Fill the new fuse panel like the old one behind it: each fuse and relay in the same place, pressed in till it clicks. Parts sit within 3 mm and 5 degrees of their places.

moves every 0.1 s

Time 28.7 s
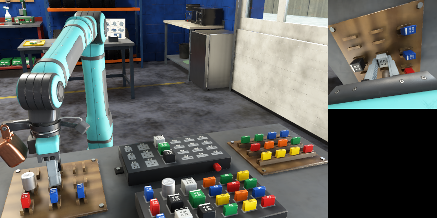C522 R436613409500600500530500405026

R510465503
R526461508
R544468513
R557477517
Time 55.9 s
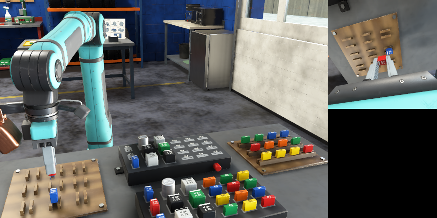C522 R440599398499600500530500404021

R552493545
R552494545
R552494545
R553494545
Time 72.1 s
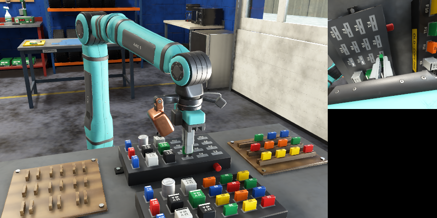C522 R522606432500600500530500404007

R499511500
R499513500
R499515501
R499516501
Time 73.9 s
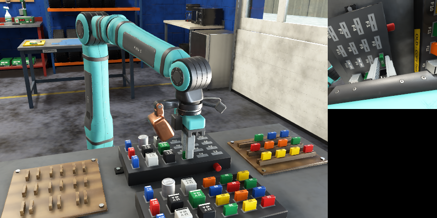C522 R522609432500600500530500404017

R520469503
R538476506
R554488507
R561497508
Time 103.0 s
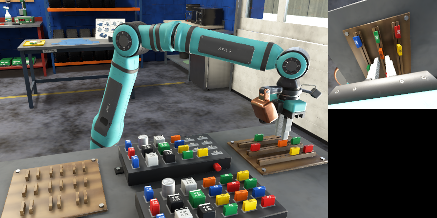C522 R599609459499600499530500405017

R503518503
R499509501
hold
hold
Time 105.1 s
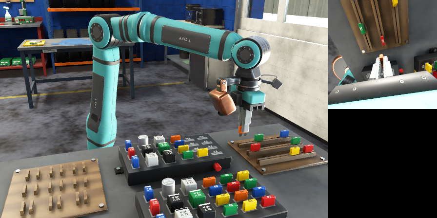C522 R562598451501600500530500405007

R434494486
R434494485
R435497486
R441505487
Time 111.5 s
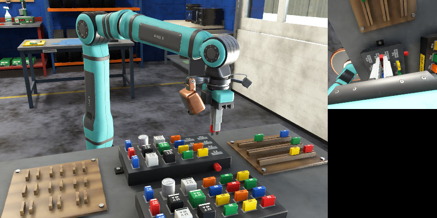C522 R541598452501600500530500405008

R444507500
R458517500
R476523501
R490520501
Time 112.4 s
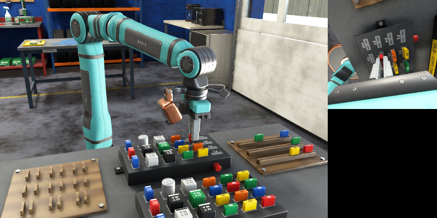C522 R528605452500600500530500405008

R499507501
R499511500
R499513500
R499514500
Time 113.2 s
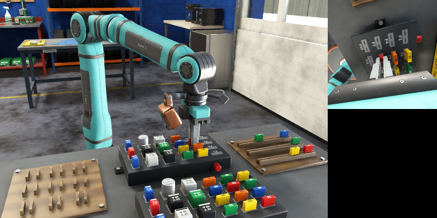C522 R528609452500600500530500405007

R499498500
R499497500
hold
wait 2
R499498500500500500510
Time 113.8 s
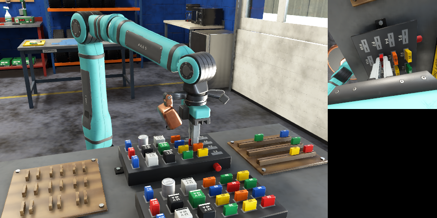C522 R528609452500600500530500405007

hold
R499499501
R500497501
R503484502
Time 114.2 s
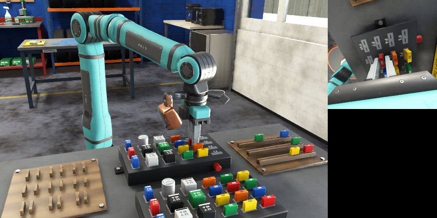C522 R528609452500600500530501405017

R509471504
R528470510
R547479516
R563492520
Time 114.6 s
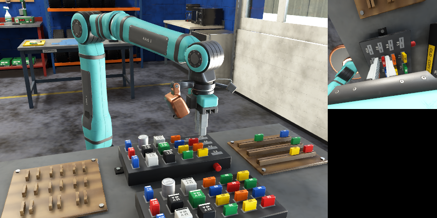C522 R536601454500600500530500405017

R569499522
R570502523500500499500
R570503523
R569504523
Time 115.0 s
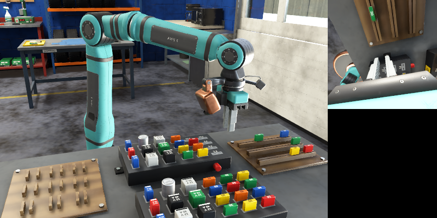C522 R559601461499600500530500405017

R568506523
R560515520
R549524516
R530529510
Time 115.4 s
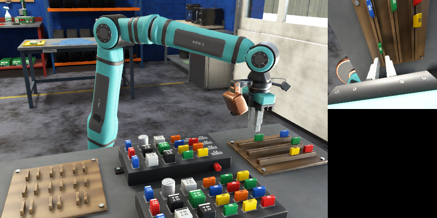C522 R580606468500600500530500405017

R514528506
R504519503
R499510501
hold
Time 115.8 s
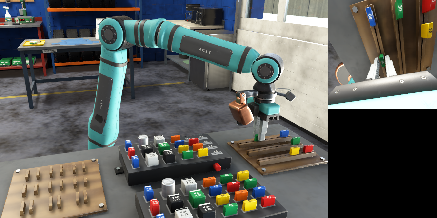C522 R584614469500600500530500405017

hold
hold
R499498501500500500482
hold
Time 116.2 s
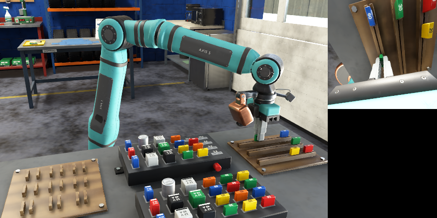C522 R584614469500600500530500405008

hold
hold
R499496500
R499484500
R497471500
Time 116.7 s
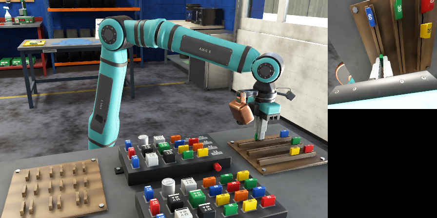C522 R584613469500600500530500405007

R484462499
R468463496
R452471493
R441481492
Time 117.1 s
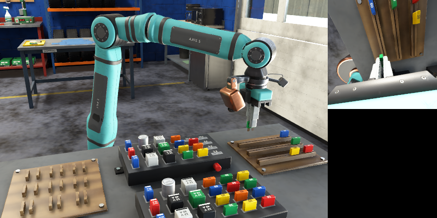C522 R573601467500600500530500405007

R436488491
R434492491
R434493491
R434494491
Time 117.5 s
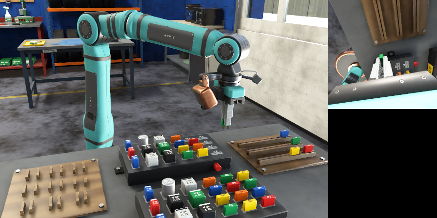C522 R552598464501600500530500405007

R434494491
R435496491
R441504492
R451513493
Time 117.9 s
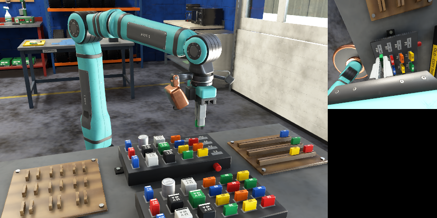C522 R531598461501600500530500405007

R468521495
R484523498
R494517500
hold
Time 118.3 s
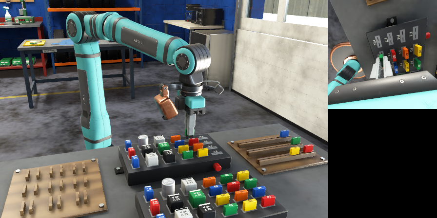C522 R525605460500600500530500405007

hold
hold
R500502501
R500506500
R499511500
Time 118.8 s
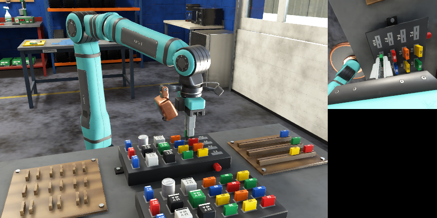C522 R525606460500600500530500405007

R499514500
R499515500
R499515500
R499513500
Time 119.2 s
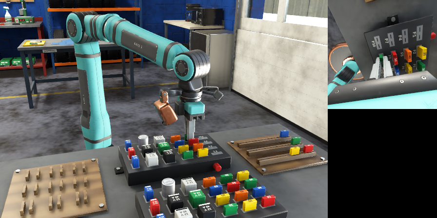C522 R525609460500600500530500405008

R499510500
R499504500
R499498500
R499497500
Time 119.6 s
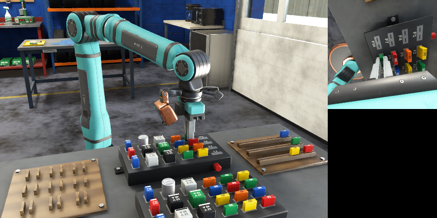C522 R525609460500600501530501405007

hold
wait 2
R499498500499500500510
hold
R499499500
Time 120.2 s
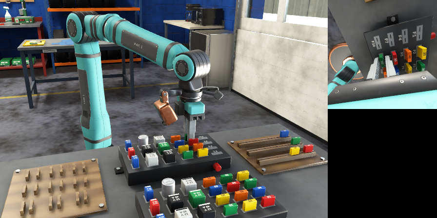C522 R525609460500600500530500405017

R500497501
R502484501
R508471500
R527470498
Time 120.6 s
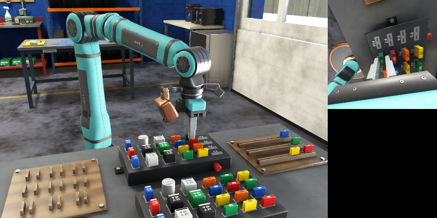C522 R526605460500600500530500405017

R547478496
R563490494
R569497494
R570500494
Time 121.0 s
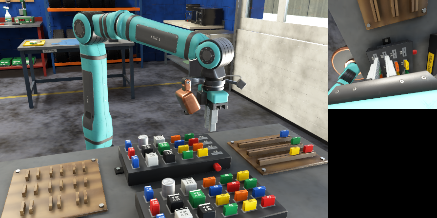C522 R544600458500600500530500405017

R570501494
R570501494
R569502494
R569502494
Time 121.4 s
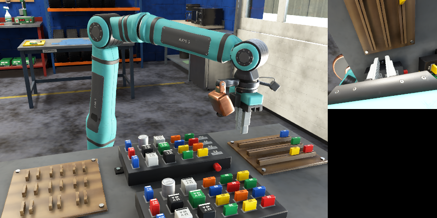C522 R568601455499600500530500405017

R569502493
R570501494
R570502493
R570502494
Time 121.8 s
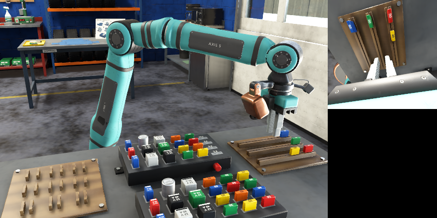C522 R591602453499600500530500405017

R567505494
R559513495
R547523496
R529528497
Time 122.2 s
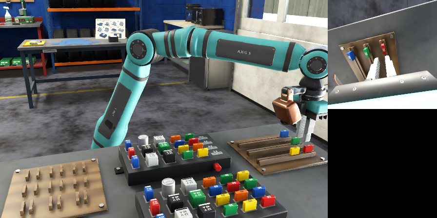C522 R612606450499600500530500405017

R513527499
R503517500
R499508501
hold
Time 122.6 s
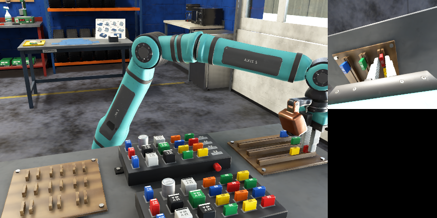C522 R616613450500600500530500405017

hold
hold
R499499501500500500482
hold
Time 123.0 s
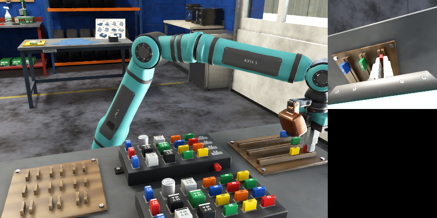C522 R616614450500600500530500405008

hold
hold
R499496500
R499484500
R496470500
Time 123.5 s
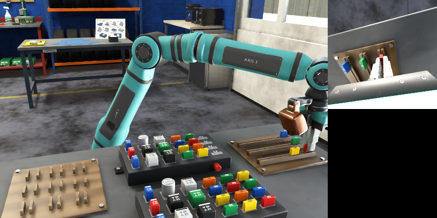C522 R616612450500600500530500405007

R483461499
R466462496
R449471493
R439481491
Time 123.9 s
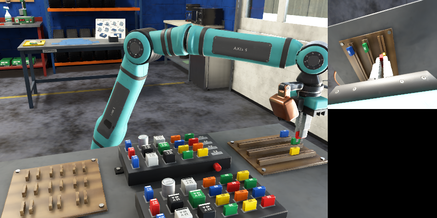C522 R607601449500600500530500405007

R434489490
R433493490
R432494490
R432494491
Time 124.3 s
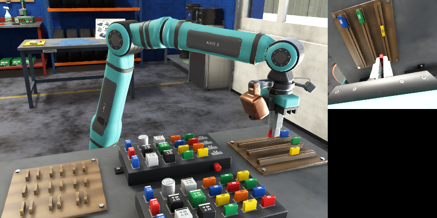C522 R583599445500600500530500405007

R431494491
R431494490
R432495490
R433497490
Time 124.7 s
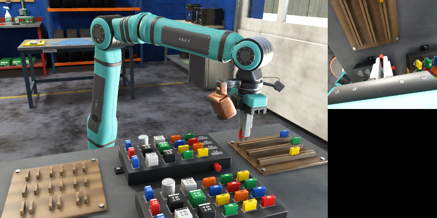C522 R560597442500600500530500405007

R439504491
R449513493
R467521496
R483523498
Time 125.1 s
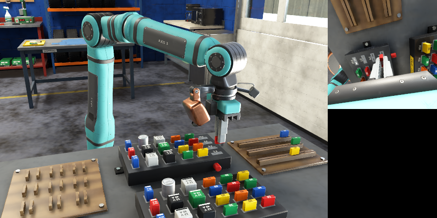C522 R545602439500600500530500405007

R493517500
hold
R499501501
hold
hold
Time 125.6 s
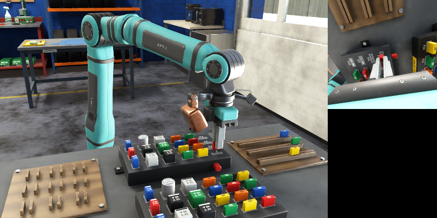C522 R544605439500600500530500405007

hold
R499499501
R499500500
R499503500
R499505500
R499510501
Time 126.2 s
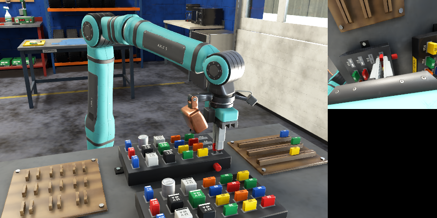C522 R544606439500600500530500405008

R499514501
R500517500
R499515500
R499515500
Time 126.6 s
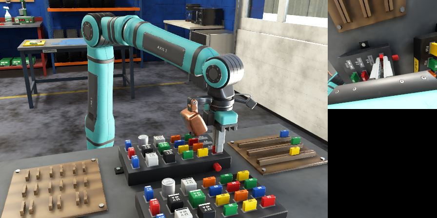C522 R544609439500600500530500405007

R499510500
R499504500
R499498500
R499497500
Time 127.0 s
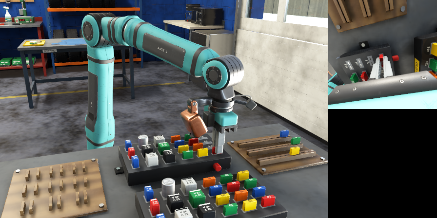C522 R544609439500600500530500405007

hold
hold
hold
R499498500499500500510
hold
